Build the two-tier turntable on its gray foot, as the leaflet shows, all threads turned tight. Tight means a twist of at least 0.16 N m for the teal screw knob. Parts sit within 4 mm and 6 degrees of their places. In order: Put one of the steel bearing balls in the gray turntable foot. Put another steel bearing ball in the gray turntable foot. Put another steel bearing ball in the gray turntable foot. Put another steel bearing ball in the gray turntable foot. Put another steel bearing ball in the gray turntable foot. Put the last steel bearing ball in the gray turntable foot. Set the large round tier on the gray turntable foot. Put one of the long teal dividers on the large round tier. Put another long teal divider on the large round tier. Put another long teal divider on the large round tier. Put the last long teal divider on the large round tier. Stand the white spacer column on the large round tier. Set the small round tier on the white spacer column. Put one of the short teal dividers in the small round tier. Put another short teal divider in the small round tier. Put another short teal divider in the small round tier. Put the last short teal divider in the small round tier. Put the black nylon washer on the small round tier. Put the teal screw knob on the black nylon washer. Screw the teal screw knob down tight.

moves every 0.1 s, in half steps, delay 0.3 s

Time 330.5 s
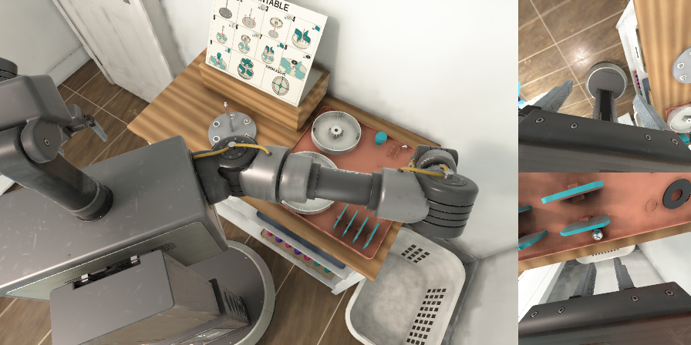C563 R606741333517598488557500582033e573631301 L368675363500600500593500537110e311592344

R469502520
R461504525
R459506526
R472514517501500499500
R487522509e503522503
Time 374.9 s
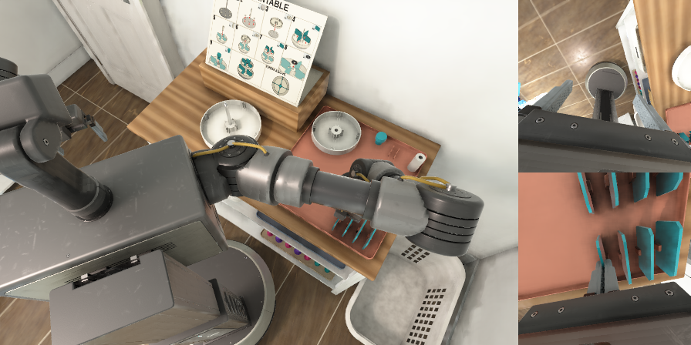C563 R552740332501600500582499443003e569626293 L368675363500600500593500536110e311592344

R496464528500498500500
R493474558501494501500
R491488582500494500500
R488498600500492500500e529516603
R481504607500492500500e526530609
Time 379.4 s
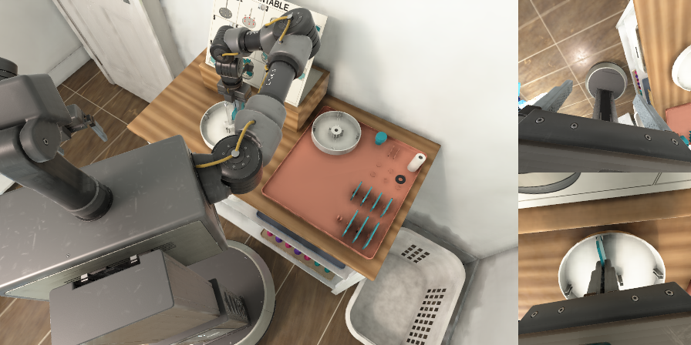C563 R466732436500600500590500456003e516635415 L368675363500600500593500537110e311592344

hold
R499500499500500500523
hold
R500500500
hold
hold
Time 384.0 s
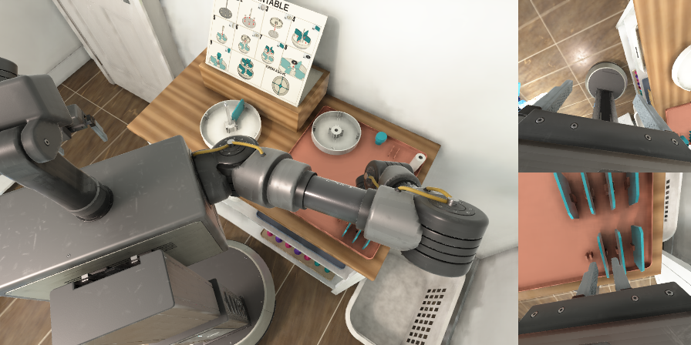C563 R559732327500600500583500444026e563618284 L368675363500600500593500537110e311592344

R500516500e507504510
R499530501500502500500e514508525
R499530501e514508525
R500524500e511506517
R500518500e508502512
R500510500501502499500e506498516
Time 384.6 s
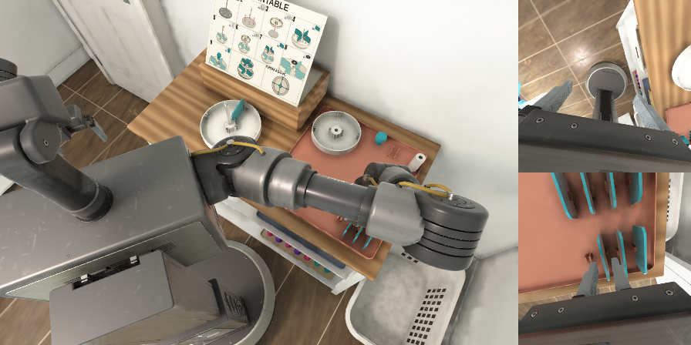C563 R559736327500600500583500444026e565619287 L368675363500600500593500536110e311592344

hold
R500500500500500500500
hold
hold
R499500501500500500474
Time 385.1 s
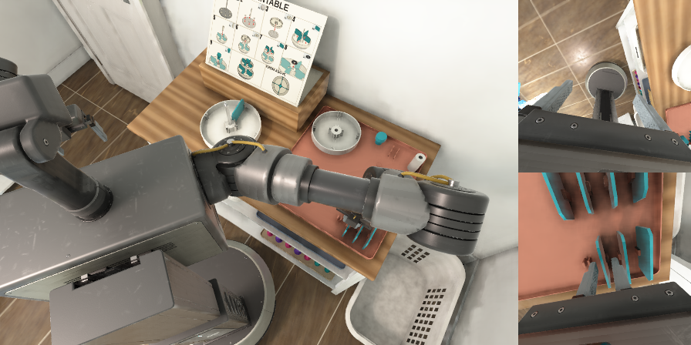C563 R559740327500600500582500443026e567620291 L368675363500600500593500537110e311592344

hold
hold
hold
hold
hold
R500490500e498486504
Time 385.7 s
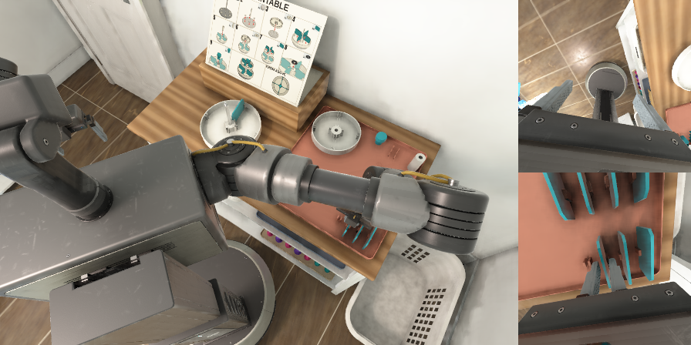C563 R559740327500600500582500443010e567620292 L368675363500600500593500536110e311592344

R500472497e495460518
R499458501500502500500e491444519
R498452507500504500500e488442519
R498454518500512500500e491444535
R494462532501520501500e496452547
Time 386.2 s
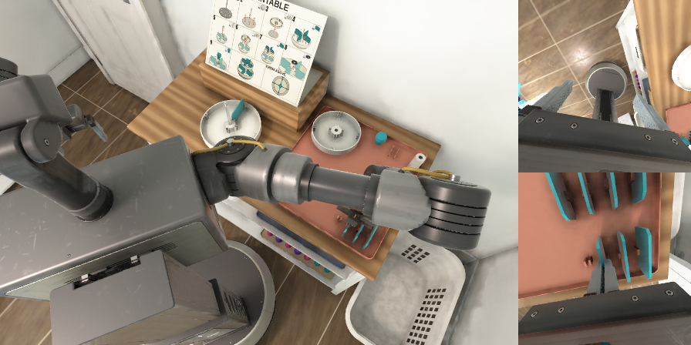C563 R559737327500600500582500443003e567615293 L368675363500600500593500536110e311592344

R491472546501528501500e502470547
R492478556500534500500e508484550
R489484559500536500500e509494554
R484490563500538500500e512502557
R481496566500538500500
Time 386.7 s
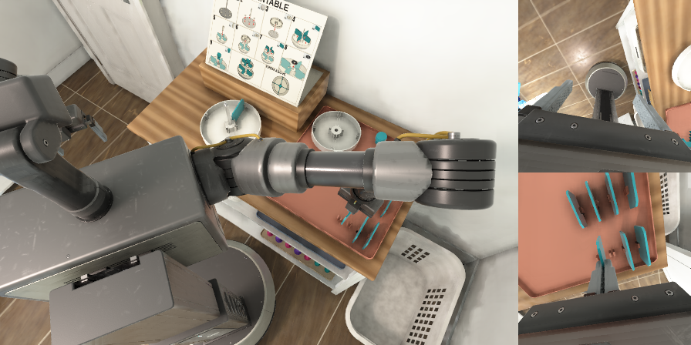C563 R558726335500600500570500429003e566602306 L368675363500600500593500537110e311592344

R480502567500536500500
R474506570500536500500
R470510571500538500500
R466512572500538500500
R461514576501536499500
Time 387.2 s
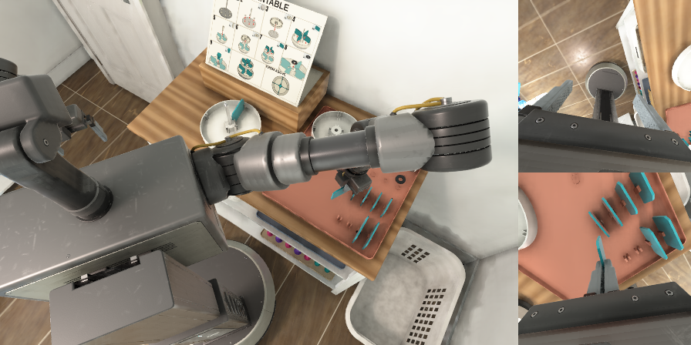C563 R554724351500600500545500411003e568603319 L368675363500600500593500536110e311592344

R457516580501536499500
R452516581500538500500
R447516584500538500500e505572574
R442514585500536500500
R439512588501536499500
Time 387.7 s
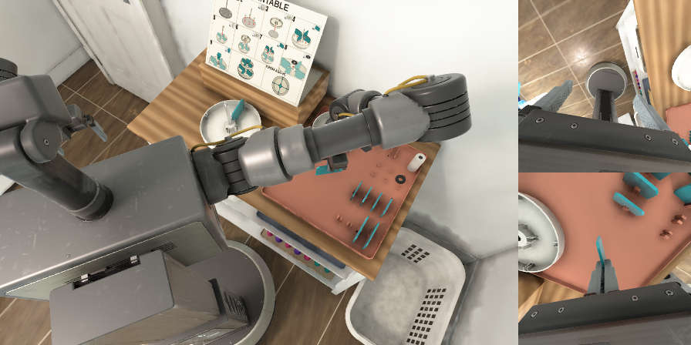C563 R542728374500600500508500400003e571616344 L368675363500600500593500537110e311592344

R438512586501536499500
R438510586500534500500
R437504585500532500500
R441500575500526500500e460570575
R454498556500520500500e463536561
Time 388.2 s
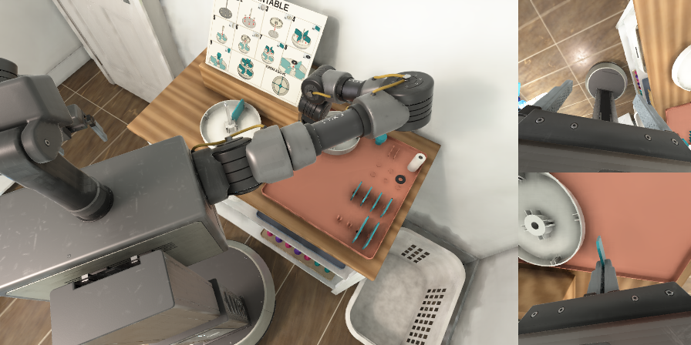C563 R528731395500600500476500403003e570635361 L368675363500600500593500536110e311592344

R461496546501516499500e468510551
R464494541501514499500e470500547
R460488545500514500500e464490552
R448478556500516500500e455482560
R438466559500516500500e446470565
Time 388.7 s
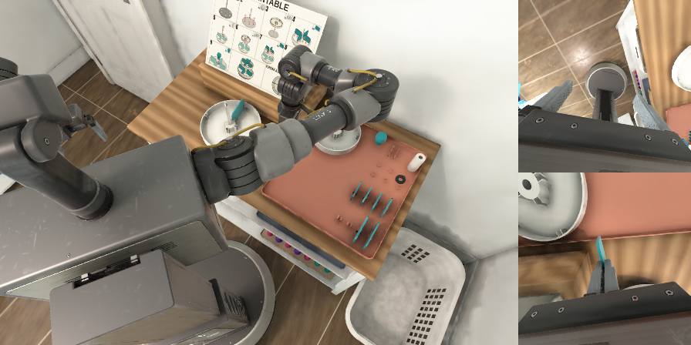C563 R513732413500600500455500411003e560650379 L368675363500600500593500536110e311592344

R431454549501512499500e443454565
R427448526e447448554 Le499502499
R424452497500496500500e454448542
R421466469499488501500e452448536
R422486450499482501500e449452533
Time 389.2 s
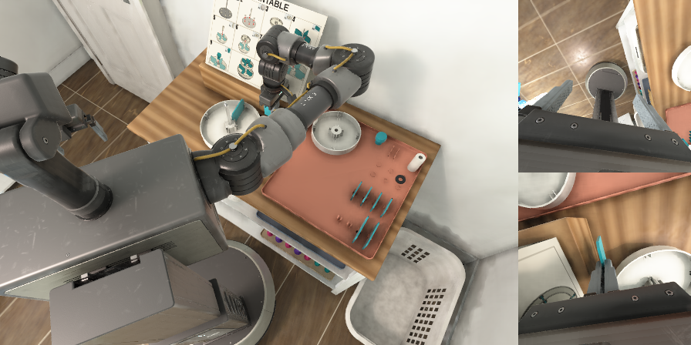C563 R498724427500600500443500418003e547643396 L368675363500600500593500537110e311592344

R430504444500480500500e455460530
R448518452500484500500e461474525
R466524466499490501500e468488518
R485524484e487502509
R496518496
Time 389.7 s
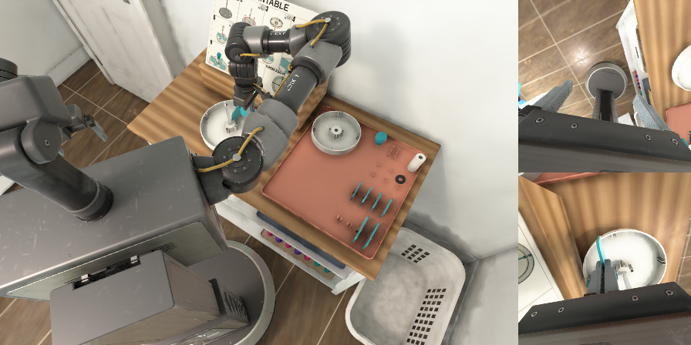C563 R478718419501600501452501412003e533630406 L368675363500600500593500537110e311592344

R500512500
R500508500
hold
hold
hold
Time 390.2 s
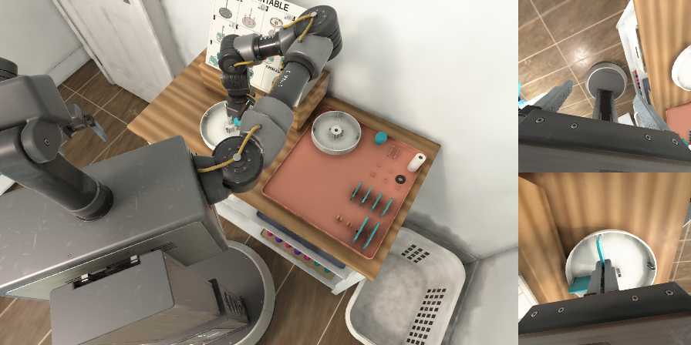C563 R474723415500600500456500410003e528629408 L368675363500600500593500536110e311592344

R499508499
R499518499
R499522499500498500500
R500524500
R500524500
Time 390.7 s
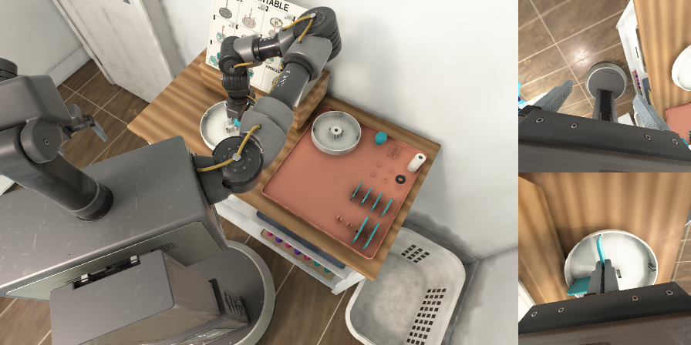C563 R473725415500600500456500410003e528631409 L368675363500600500593500536110e311592344

R500520500
R500516500
R499510501
R499504499
hold
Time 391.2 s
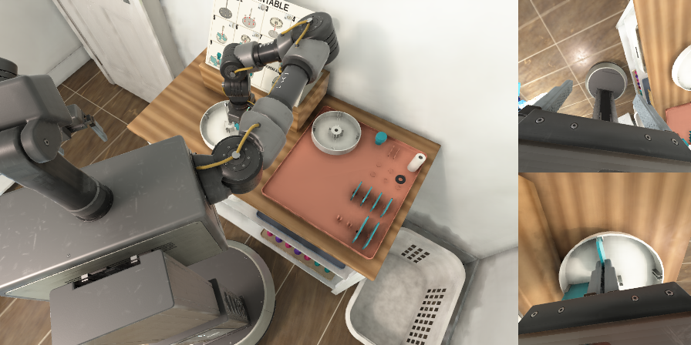C563 R474731415500600500457500410003e527634410 L368675363500600500593500537110e311592344

hold
hold
hold
hold
R500500500500500500523
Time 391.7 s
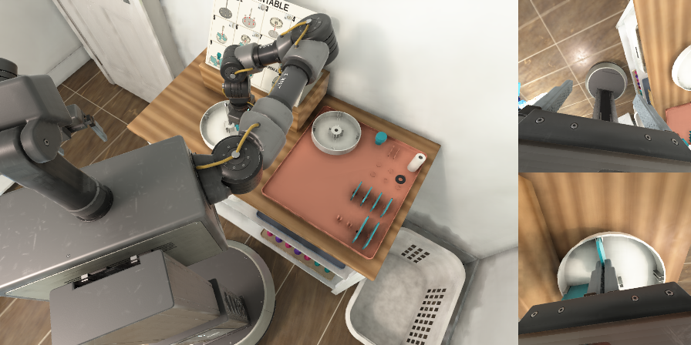C563 R473732415500600500457500410003e527635410 L368675363500600500593500537110e311592344

hold
hold
hold
hold
hold
R500488500
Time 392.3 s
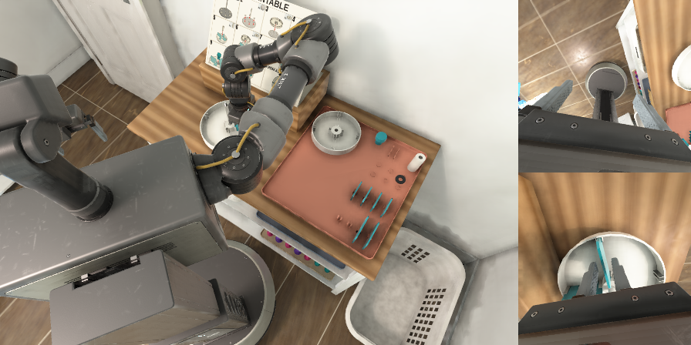C563 R473732415500600500457500410026e527635410 L368675363500600500593500536110e311592344

R500470500
R503458497500498500500
R512456495500492500500
R526468490500486500500e528476480
R542486484500478500500
R559506476500470500500
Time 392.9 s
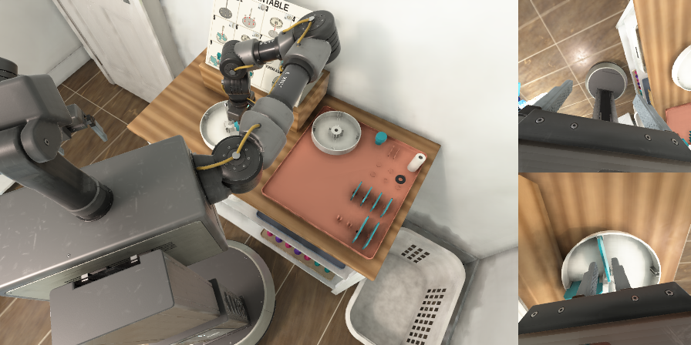C563 R474727415500600500458500409026e528632409 L368675363500600500593500536110e311592344

R574526471500466500500
R582538463500464500500
R587542459500464500500
R590538456500468500500
R593532450499468499500
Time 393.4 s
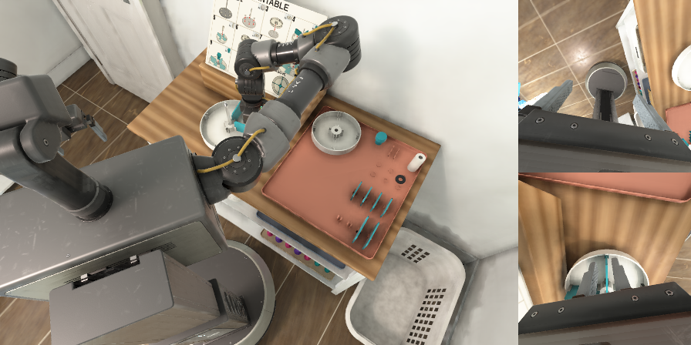C563 R487725410500600500479500402026e541632400 L368675363500600500593500536110e311592344

R590524448500468500500
R590518445500470500500
R589512440501470499500
R587508435501470499500e548510378
R582504430500470500500e538486379
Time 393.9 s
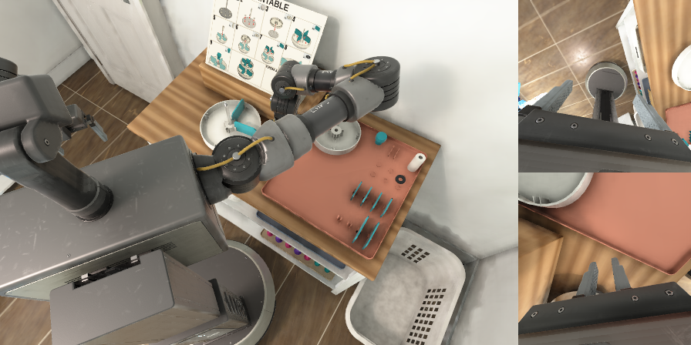C563 R511734397499600500511500401026e563642376 L368675363500600500593500537110e311592344

R581496426499470499500e528480377
R576492423501470499500e518472375
R569488421501472499500e509462376
R566486412499472499500
R559484411500472500500
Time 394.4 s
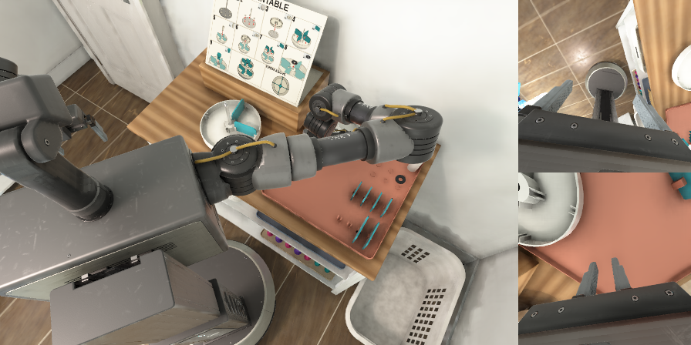C563 R535736379500600499538500408026e575642341 L368675363500600500593500537110e311592344

R554480408500472500500e479474370
R548478405500472500500e469476374
R544478403500472500500e460474379
R541480403500474500500e453468386
R538484403500474500500e450446410
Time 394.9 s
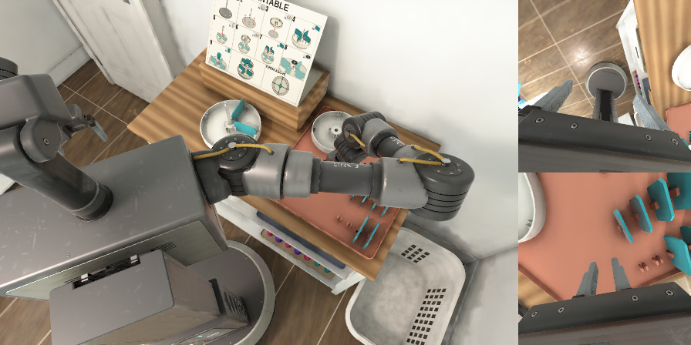C563 R554731353500600500563500423026e572632300 L368675363500600500593500536110e311592344

R534488407500476500500e457408456
R530498424499480499500e472402493
R522512447499486499500e487444506
R513522469500492500500e498484507
R505522487e505500509
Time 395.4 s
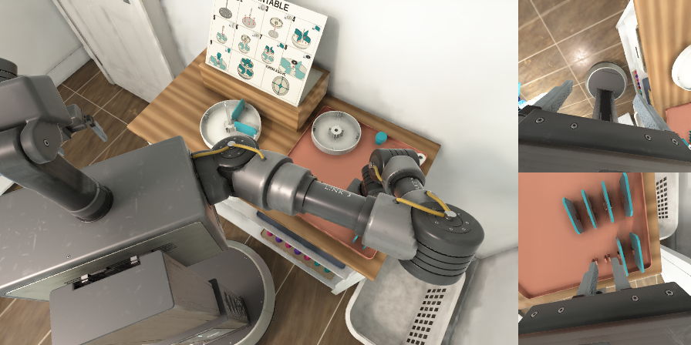C563 R564727329500600500579500438026e562619282 L368675363500600500593500537110e311592344

R500518497e509502516
R499512501e508498515
Re504496510
R500500500
hold
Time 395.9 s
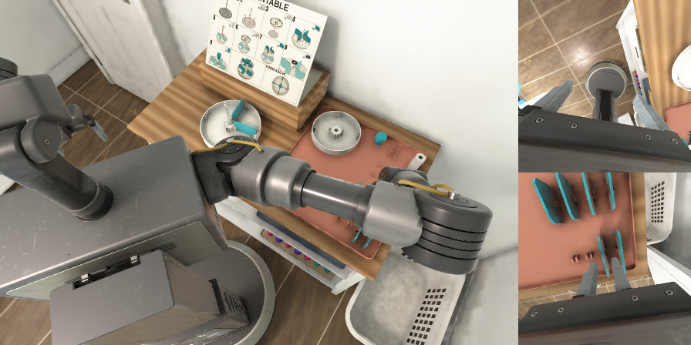C563 R567732322500600500583500444026e562613284 L368675363500600500593500537110e311592344

hold
hold
R499516501e509504516
R499530501e517508528
R499532501e517512528
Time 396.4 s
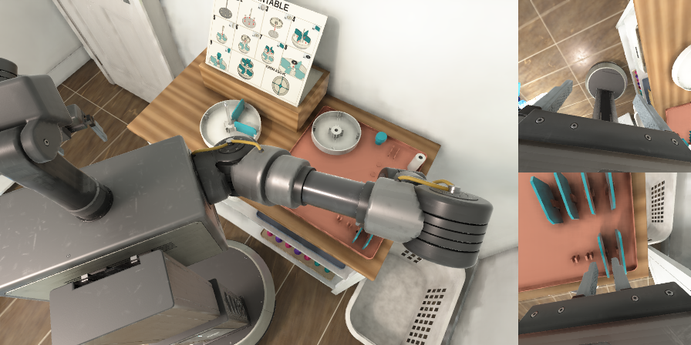C563 R567732322500600500583500444026e562612286 L368675363500600500593500536110e311592344

R500526500e513510520
R499518499e509506516
R499510499e506500516
Re504498510
R500500500500502500500
